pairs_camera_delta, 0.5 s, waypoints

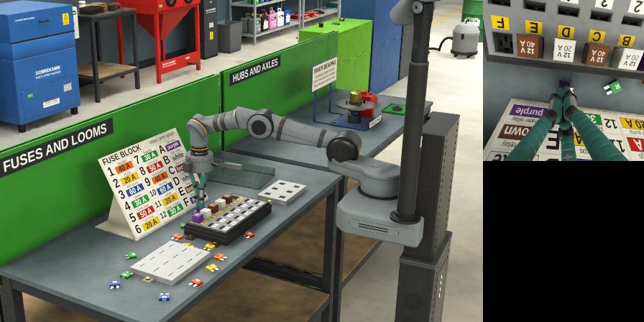R -151 159 2501, 0 94 34, 32 32 -89, 2. Base. Camera 1875, 0 -94 -35

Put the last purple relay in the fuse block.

position x=+16 y=-17 z=+7 rotation rx=-14.7 ry=-6.8 rz=+9.9 grip=+43 | base forward=+0 left=+0 turn_left=+0.0
